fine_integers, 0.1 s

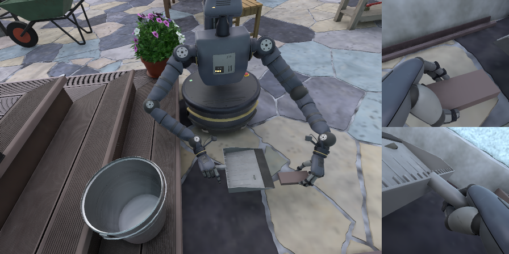R 605 -117 93, 42 26 -87, 85 22 47, 0, tips 30 78 87, 21 88 125, 5 39 64, -10 37 61, -23 39 54. L 659 297 117, 0 -52 -85, -99 10 -6, 54, tips 15 -12 124, 23 -81 125, 6 -80 125, -10 -43 56, -22 -41 51. Camera 1134 -191 1044, -69 -3 -72, 5 99 -9
60548,-11748,9282,17193,23040,7061,0,2987,7775,8702,2090,8752,12547,502,3864,6409,-992,3676,6070,-2288,3950,5438,65870,29657,11660,18021,-20308,5719,5390,1460,-1183,12442,2341,-8122,12536,602,-8025,12541,-980,-4276,5611,-2168,-4133,5088

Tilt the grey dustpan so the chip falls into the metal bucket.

59938,-13431,14371,17569,22800,7232,0,3023,7828,8675,2106,8737,12562,602,4364,6509,-986,3872,5653,-2288,3550,5238,64220,33503,13941,17997,-20297,5722,3945,1768,-4778,11548,2267,-6201,12230,573,-6308,12049,-991,-4298,5598,-2130,-4133,5085
